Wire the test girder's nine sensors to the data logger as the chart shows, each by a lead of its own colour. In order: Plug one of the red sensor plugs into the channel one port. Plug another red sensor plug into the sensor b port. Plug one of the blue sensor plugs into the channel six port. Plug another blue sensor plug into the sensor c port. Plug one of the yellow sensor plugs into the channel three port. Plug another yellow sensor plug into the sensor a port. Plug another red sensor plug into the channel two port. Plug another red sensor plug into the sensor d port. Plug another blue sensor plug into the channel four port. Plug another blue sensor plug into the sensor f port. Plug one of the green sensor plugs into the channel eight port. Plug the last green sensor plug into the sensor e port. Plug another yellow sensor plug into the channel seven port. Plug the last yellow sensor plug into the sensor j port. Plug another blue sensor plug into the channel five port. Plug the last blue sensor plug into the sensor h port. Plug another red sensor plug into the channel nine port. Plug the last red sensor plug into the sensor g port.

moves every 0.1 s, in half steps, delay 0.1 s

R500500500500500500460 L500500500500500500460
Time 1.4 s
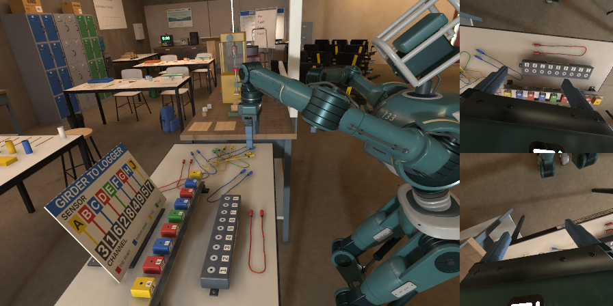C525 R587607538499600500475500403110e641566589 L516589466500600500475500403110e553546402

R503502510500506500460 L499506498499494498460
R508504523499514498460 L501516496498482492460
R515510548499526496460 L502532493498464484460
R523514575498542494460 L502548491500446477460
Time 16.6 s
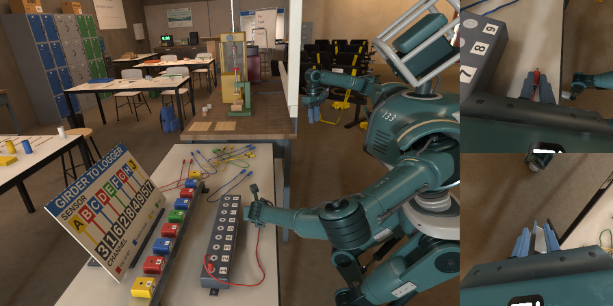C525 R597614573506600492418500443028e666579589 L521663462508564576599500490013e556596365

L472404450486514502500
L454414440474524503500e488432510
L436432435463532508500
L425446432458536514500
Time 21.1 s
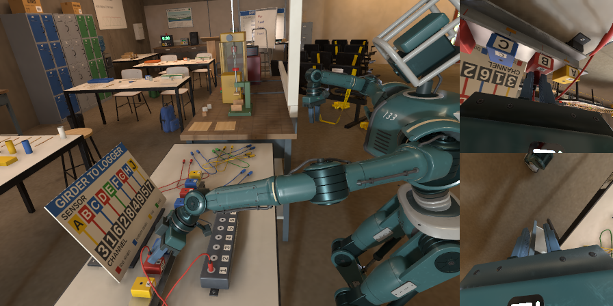C525 R598614573505600492418500443028e666579589 L441639389434574491514500401013e548580380

L502508499
L500502500
L500498500
L502496499
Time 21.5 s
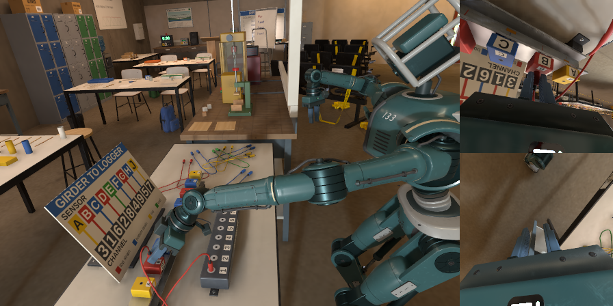C525 R597614573506600492418500443028e666579589 L441639389436576491514500401013e548580380

hold
hold
L502496499500500500516
hold
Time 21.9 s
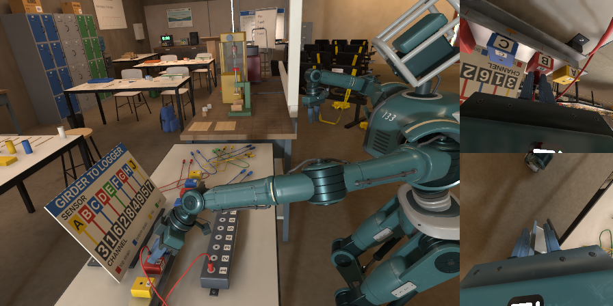C525 R597614573506600492418500443028e666579589 L441639389436576491514500401013e548580380

hold
L500500500
L501498502
L509484502
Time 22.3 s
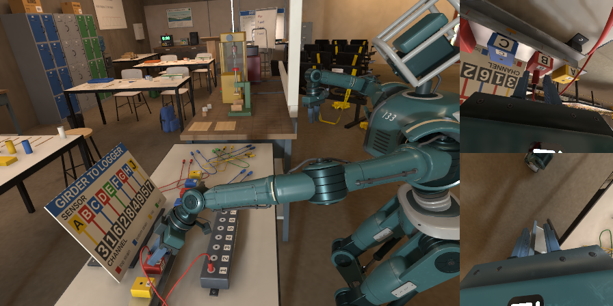C525 R597614573506600492418500443028e666579589 L441639389436576491514500401029e548579380

L519464501
L532436504
L541410505e528430453
L546396502501498496500
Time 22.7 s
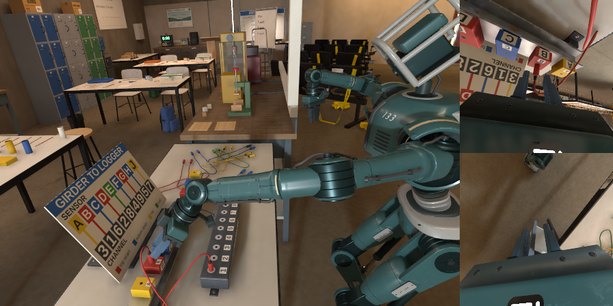C525 R597614573506600492418500443028e666579589 L444633389436576491514500401029e550572374

L551402496501496489500
L574434490503494482500
L604470486504492476500
L617494482505490472500
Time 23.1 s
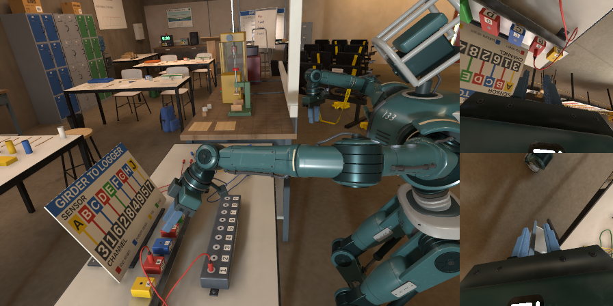C525 R597614573506600492418500443028e666579589 L458611389442581491517500401029e558560364

L620504483506488469500
L620506483506488469500
L622506483507490471500
L622508483508490471500
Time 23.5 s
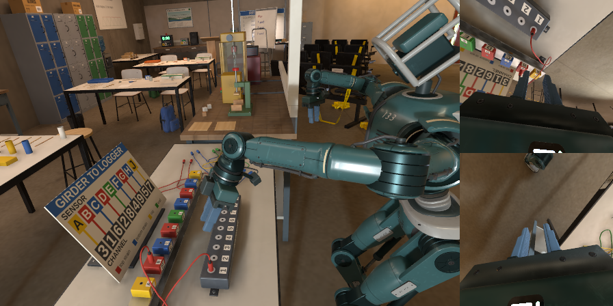C525 R597614573506600492418500443028e666579589 L484611386460591490525500403029e569558351

L620508483508488469500
L619506481508488469500
L620506483510488470500
L622506483511490472500
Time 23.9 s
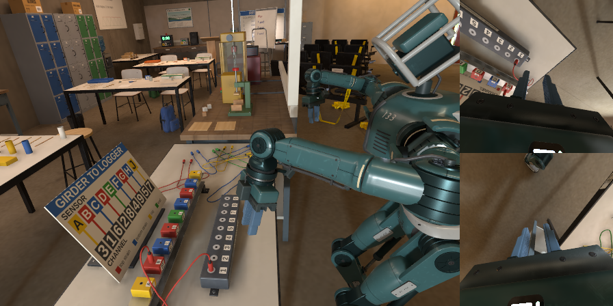C525 R597614573506600492418500443028e666579589 L510612382481598493533500406029e580563340

L620506483511490472500
L612506484511490472500
L600506485510490475500
L568504491505494482500
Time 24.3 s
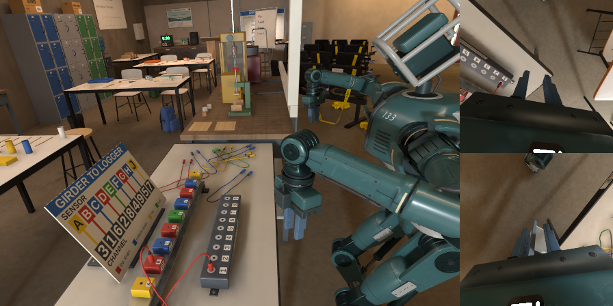C525 R597614573506600492418500443028e666579589 L536613378500600501540501408029e592573331

L534502497504498491500
L512500499
hold
hold
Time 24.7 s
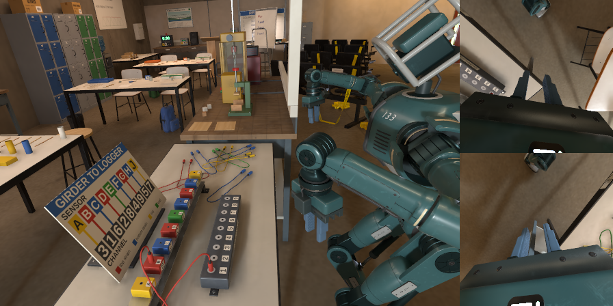C525 R597614573506600492418500443028e666579589 L545614377508600504543500410029e597578329

B501500501
B509500504
B523500511
B538500519
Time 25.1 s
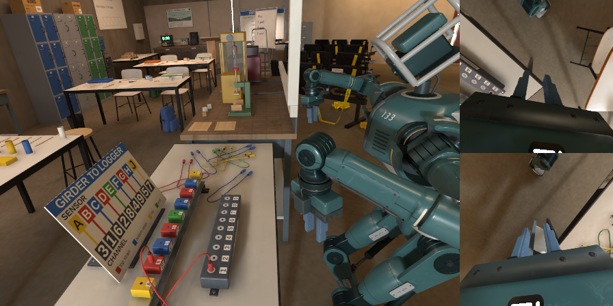C525 R594614573505600492419500442028e664579590 L544613377508600504543500410029e596578329

B549500526
B554501528
B553501527
B547501524
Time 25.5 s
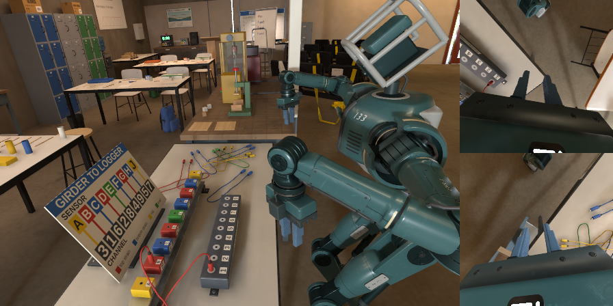C525 R563614574506600493423500436028e635579595 L529614374508600505550500414029e586578330

L502500500 B536500519
B521500512
hold
L504498499500500500500
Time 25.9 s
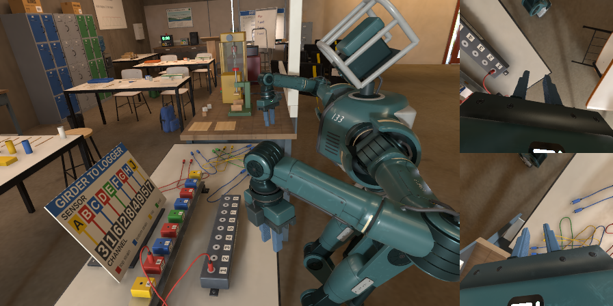C525 R544614573507599493427500432028e611579598 L519614371508600505555500416029e577578331

hold
hold
hold
hold
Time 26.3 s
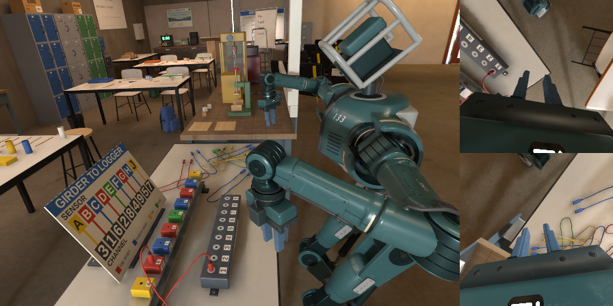C525 R545614573507600493427500432028e611579598 L520614371508600505554500416029e578578331

R491506493498490498500
R480514485495476495500
R464524471490456489500
R450532460488440484500
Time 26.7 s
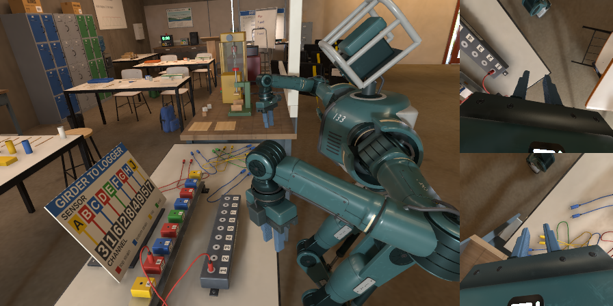C525 R542616570511599491436500423028e608578598 L520614371508600505554500416029e578578331

R441538455489432479500
R440540456493430479500
R442538455495430478500e382482461
R442538455497430478500
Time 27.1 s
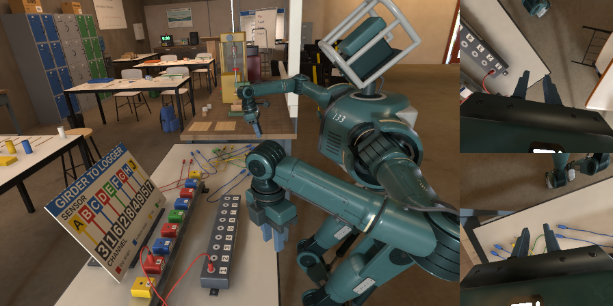C525 R529624560531595495483501401028e585573595 L520614371508600505554500416029e578578331

R437538454501430478500
R437538454503430477500e385498423
R437538454505428479500e395490411
R438540456509428481500e404488400
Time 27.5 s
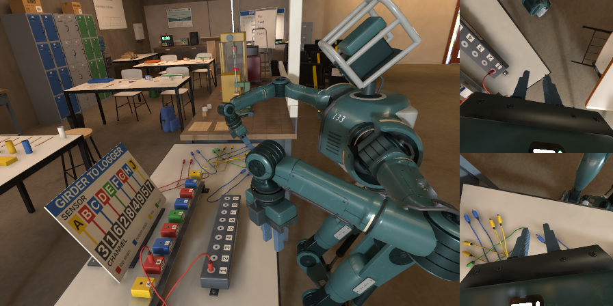C525 R515633550544588517536500407028e558572581 L520614371508600505554500416029e578578331

R438550458512432484500e418500398
R443560463512438486500
R465568479509458491500
R487566496506478497500
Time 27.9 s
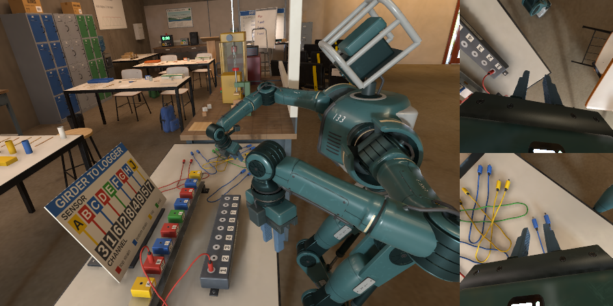C525 R504643542541580543573499432028e539573559 L520614371508600505554500416029e578578331

R499546504
R500522502
hold
hold
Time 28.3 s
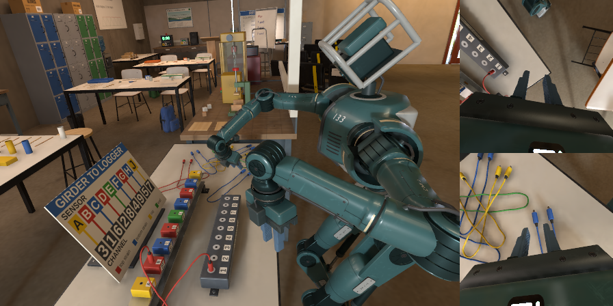C525 R502653541538579549579500439028e537579555 L520614371508600505554500416029e578578331

hold
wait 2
R505506507
R510512517
R518524526500498500500
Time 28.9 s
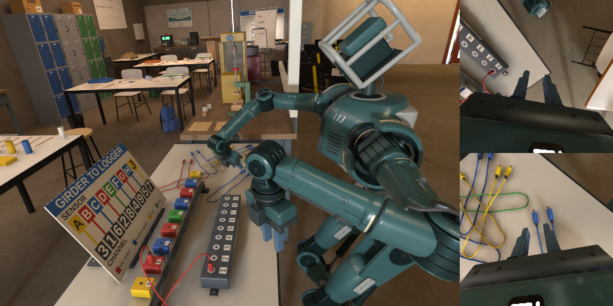C525 R503654542538579549579500439028e537579556 L520614371508600505554500416029e578578331

R523532533
R522536531
R517536522e508512513
R510528513e503508504
